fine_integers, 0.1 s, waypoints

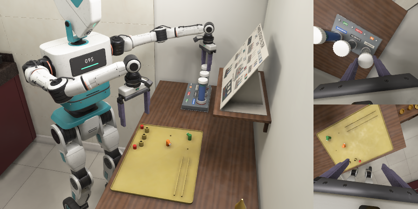R 508 -15 252, 0 0 -100, 0 -100 0, 128. L 319 744 186, 0 0 -100, -93 36 0, 56. Base. Camera 1353 -687 985, -62 58 -53, 69 72 -1
50784,-1543,25216,-31414,11,-7,12800,31919,74377,18637,-17799,25864,-24,5647,0,0,0

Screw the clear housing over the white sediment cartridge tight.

50790,-1525,25219,-31416,11,-8,12800,31876,74377,18583,-20611,23682,-21,6947,-1,-3,-2
